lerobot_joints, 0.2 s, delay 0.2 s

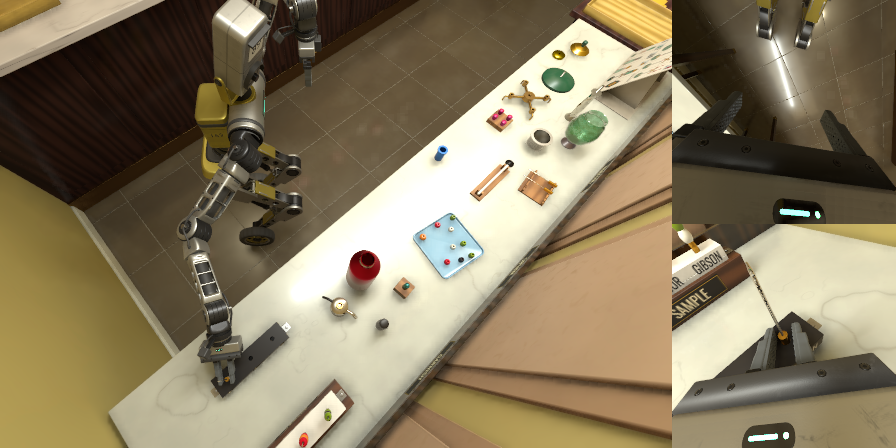R joints 111 131 -90 66 -135 43 30, -9 -908 862, 5 -86 -50, -100 -6 0, 23. L joints 154 16 -101 87 -29 102 -109, 278 27 1124, 0 0 -100, 0 100 0, 110. Torso joints 242. Base. Camera 282 -855 1905, 6 38 -92, 100 -7 4
{"right_j1.pos": 111.0, "right_j2.pos": 131.1, "right_j3.pos": -90.4, "right_j4.pos": 66.4, "right_j5.pos": -135.2, "right_j6.pos": 43.4, "right_j7.pos": 30.2, "right_grip.pos": 21, "left_j1.pos": 154.3, "left_j2.pos": 16.4, "left_j3.pos": -101.2, "left_j4.pos": 87.3, "left_j5.pos": -29.0, "left_j6.pos": 101.8, "left_j7.pos": -108.8, "left_grip.pos": 100, "t1.pos": 241.8, "forward.pos": 0.0, "left.pos": 0.0, "turn_left.pos": 0.0}

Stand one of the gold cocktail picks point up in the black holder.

{"right_j1.pos": 109.5, "right_j2.pos": 132.3, "right_j3.pos": -88.4, "right_j4.pos": 69.7, "right_j5.pos": -135.0, "right_j6.pos": 45.8, "right_j7.pos": 30.8, "right_grip.pos": 21, "left_j1.pos": 154.3, "left_j2.pos": 16.4, "left_j3.pos": -101.2, "left_j4.pos": 87.3, "left_j5.pos": -29.0, "left_j6.pos": 101.8, "left_j7.pos": -108.8, "left_grip.pos": 100, "t1.pos": 241.8, "forward.pos": 0.1, "left.pos": 0.0, "turn_left.pos": 0.0}
